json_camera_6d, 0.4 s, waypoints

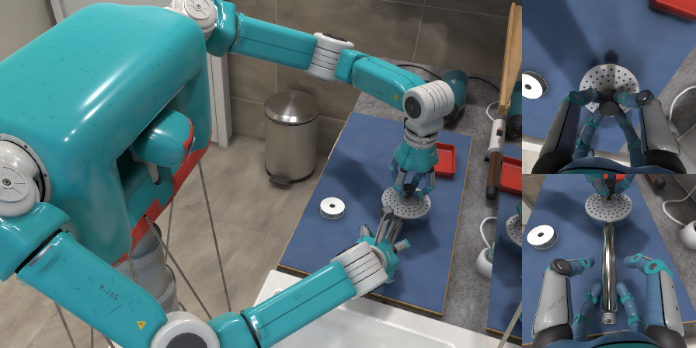R 230 153 1009, 37 3 93, 42 89 -19, 46, tips 0 -36 123, 35 0 123, 0 24 125, -24 0 125. L 307 31 1096, 2 75 66, 73 -46 51, 22, tips 0 17 122, 17 0 122, 0 -18 121, -18 0 121. Base. Camera 832, -2 -75 -66
{"right": {"position": [0.230, 0.153, 1.009], "rotation": [0.828, -0.460, -0.322, 0.418, 0.888, -0.194], "gripper": 0.046, "thumb": [0.000, -0.036, 0.123], "index": [0.035, 0.000, 0.123], "middle": [0.000, 0.024, 0.125], "ring": [-0.024, 0.000, 0.125]}, "left": {"position": [0.307, 0.031, 1.096], "rotation": [-0.687, -0.468, 0.556, 0.726, -0.461, 0.510], "gripper": 0.022, "thumb": [0.000, 0.017, 0.122], "index": [0.017, 0.000, 0.122], "middle": [0.000, -0.018, 0.121], "ring": [-0.018, 0.000, 0.121]}, "base": [0.000, 0.000, 0.000]}

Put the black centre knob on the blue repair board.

{"right": {"position": [0.230, 0.153, 1.009], "rotation": [0.828, -0.459, -0.322, 0.418, 0.888, -0.194], "gripper": 0.031, "thumb": [0.000, -0.036, 0.123], "index": [0.036, 0.000, 0.124], "middle": [0.000, 0.016, 0.123], "ring": [-0.016, 0.000, 0.123]}, "left": {"position": [0.307, 0.030, 1.095], "rotation": [-0.721, -0.445, 0.531, 0.692, -0.483, 0.536], "gripper": 0.006, "thumb": [0.000, 0.006, 0.116], "index": [0.000, 0.001, 0.112], "middle": [0.000, -0.002, 0.113], "ring": [-0.001, 0.001, 0.112]}, "base": [0.000, 0.000, 0.000]}
